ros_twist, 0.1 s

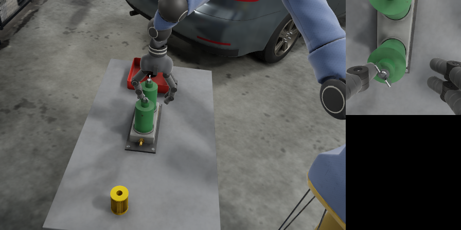R 551 -620 210, 0 0 -100, -90 43 0, 75, tips 0 -50 177, 15 48 178, -15 48 178. Base. Camera 926 240 928, -36 -67 -65, -91 39 10

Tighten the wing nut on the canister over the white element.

twist: {linear: {x: -0.088, y: -0.023, z: 0.002}, angular: {x: 0.00, y: 0.00, z: 0.00}}
gripper: {position: 0.076}
thumb: {thumb_x: 0.000, thumb_y: 0.000, thumb_z: 0.000}
index: {index_x: 0.000, index_y: 0.000, index_z: 0.000}
middle: {middle_x: 0.000, middle_y: 0.000, middle_z: 0.000}
cmd_vel: {linear: {x: 0.000, y: 0.000}, angular: {z: 0.01}}
